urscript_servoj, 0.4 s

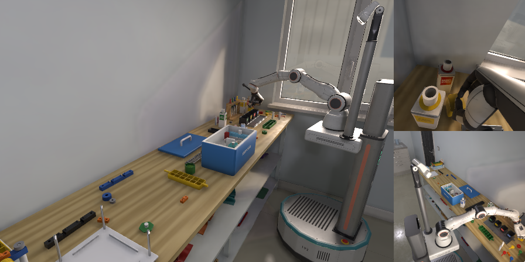R joints 8 61 52 -63 67 98, 861 -245 64, 31 -3 -95, -11 -99 -1, 0, tips 24 52 155, 26 80 157, 9 64 89, -15 61 80, -32 60 72. Torso joints 568. Base. Camera -332 1808 666, 64 -68 -35, -73 -69 2
servoj([0.1433, 1.0698, 0.9052, -1.0966, 1.1637, 1.7102])
rq_move(255)
set_thumb([0.024, 0.052, 0.155])
set_index([0.026, 0.080, 0.157])
set_middle([0.009, 0.064, 0.089])
set_ring([-0.015, 0.061, 0.080])
set_little([-0.032, 0.060, 0.072])
set_torso([0.568])
set_base([0.000, 0.000, 0.0000])

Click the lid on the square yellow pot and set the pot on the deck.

servoj([0.1562, 0.9348, 0.9458, -1.0482, 1.1690, 1.5350])
set_thumb([0.026, 0.064, 0.149])
set_index([0.028, 0.068, 0.151])
set_middle([0.009, 0.063, 0.089])
set_ring([-0.015, 0.062, 0.079])
set_little([-0.031, 0.060, 0.072])
set_base([0.000, 0.000, -0.0001])
